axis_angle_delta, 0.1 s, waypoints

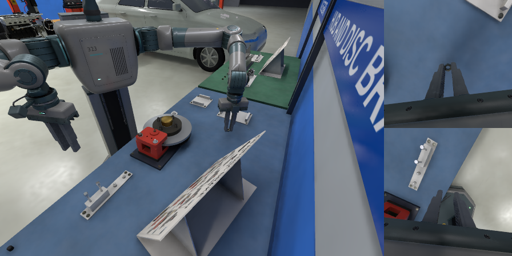R 419 -270 179, 0 0 -100, -73 -68 0, 28. L 581 367 55, 0 0 -100, 52 85 0, 16. Base. Camera 1006 -225 607, -61 50 -62, 62 78 2

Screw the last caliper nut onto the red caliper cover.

right position: 0.0 0.1 0.0; rotation: 0.41 0.41 0.81 0.4
left position: -3.0 -11.7 4.0; rotation: -0.02 0.01 1.00 15.3; gripper: 0.0
base: 0.0 0.0 0.0
